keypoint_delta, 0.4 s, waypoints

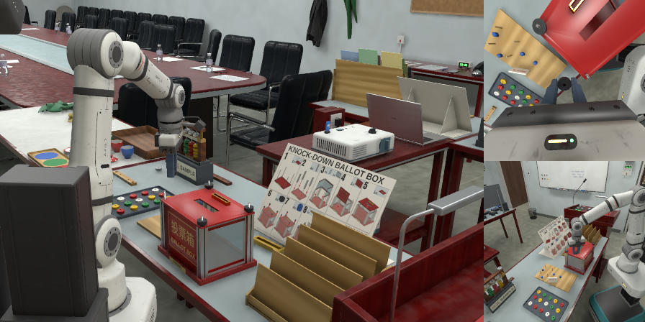R -194 522 1424, 0 100 0, -8 0 -100, 26. Base. Camera 755, 1 32 95, 100 -2 0

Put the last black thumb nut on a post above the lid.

R485506449494500474507500525 B500500500
